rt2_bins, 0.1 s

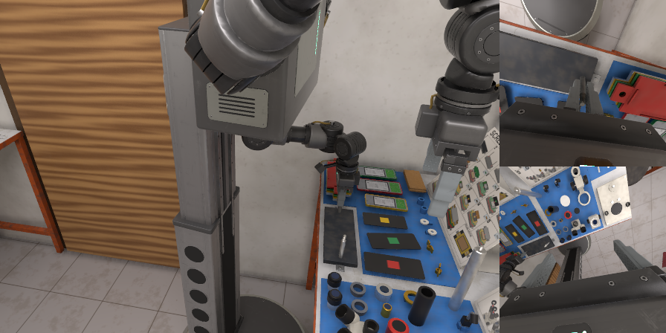R 380 -240 481, 0 0 -100, 0 -100 0, 110. L 239 256 58, 0 0 -100, -18 98 0, 11. Base. Camera 267 -738 775, -28 80 -53, 94 34 1

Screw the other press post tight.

0 128 128 128 128 128 128 0 128 128 129 128 128 110 255 128 128 128
